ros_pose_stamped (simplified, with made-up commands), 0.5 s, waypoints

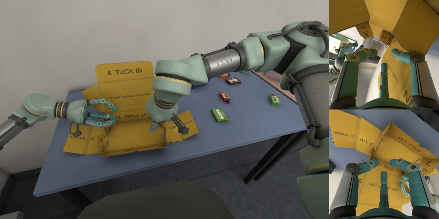R 454 -59 140, 39 11 -91, -2 99 11, 30, tips 0 -23 147, 19 11 146, -20 11 146. L 545 105 105, 0 -94 -34, 57 28 -77, 37, tips 0 27 147, 23 -13 147, -22 -13 146. Base. Camera 101 -16 520, 72 -14 -68, -19 -98 0
right_pose: {position: {x: 0.4539, y: -0.0593, z: 0.1395}, orientation: {x: 0.002, y: 0.978, z: 0.056, w: 0.200}}
right_gripper: {position: 0.0297}
right_thumb: {thumb_x: 0.0000, thumb_y: -0.0230, thumb_z: 0.1469}
right_index: {index_x: 0.0195, index_y: 0.0114, index_z: 0.1462}
right_middle: {middle_x: -0.0201, middle_y: 0.0110, middle_z: 0.1464}
left_pose: {position: {x: 0.5451, y: 0.1051, z: 0.1047}, orientation: {x: 0.245, y: 0.782, z: -0.547, w: 0.170}}
left_gripper: {position: 0.0369}
left_thumb: {thumb_x: 0.0000, thumb_y: 0.0273, thumb_z: 0.1471}
left_index: {index_x: 0.0229, index_y: -0.0131, index_z: 0.1467}
left_middle: {middle_x: -0.0224, middle_y: -0.0127, middle_z: 0.1465}
base: {forward: 0.0000, left: 0.0000, turn_left: 0.000}

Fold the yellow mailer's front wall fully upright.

right_pose: {position: {x: 0.4451, y: -0.0829, z: 0.1124}, orientation: {x: 0.002, y: 0.980, z: 0.049, w: 0.191}}
right_gripper: {position: 0.0300}
right_thumb: {thumb_x: 0.0000, thumb_y: -0.0229, thumb_z: 0.1469}
right_index: {index_x: 0.0189, index_y: 0.0123, index_z: 0.1466}
right_middle: {middle_x: -0.0201, middle_y: 0.0111, middle_z: 0.1463}
left_pose: {position: {x: 0.5456, y: 0.1039, z: 0.0899}, orientation: {x: 0.239, y: 0.777, z: -0.561, w: 0.157}}
left_gripper: {position: 0.0461}
left_thumb: {thumb_x: 0.0000, thumb_y: 0.0403, thumb_z: 0.1481}
left_index: {index_x: 0.0232, index_y: -0.0133, index_z: 0.1468}
left_middle: {middle_x: -0.0229, middle_y: -0.0133, middle_z: 0.1469}
